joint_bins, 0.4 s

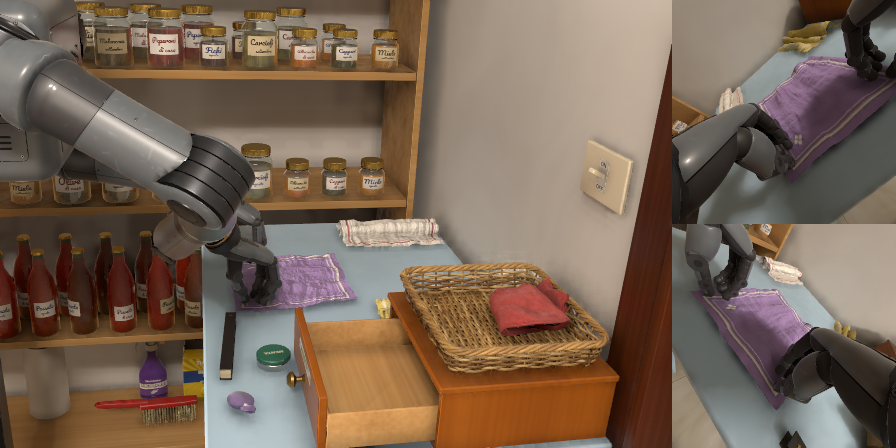R joints 62 35 -110 113 5 -61 104, 404 54 24, 1 2 -100, 91 41 1, 6, tips 16 36 124, 24 58 124, 6 58 125, -14 59 121. L joints -27 31 -21 126 4 -54 25, 399 239 23, 0 -3 -100, -100 10 -1, 8, tips 17 -35 123, 25 -60 125, 6 -59 124, -14 -59 121. Torso joints 689. Base. Camera 342 -1144 630, 17 92 -36, 99 -16 4

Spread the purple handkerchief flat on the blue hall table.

115 123 142 130 142 102 151 52 128 123 128 128 133 128 128 133 128 128 133 128 126 131 133 133 145 120 130 60 128 134 128 129 123 128 128 123 128 128 122 128 128 128 128 128
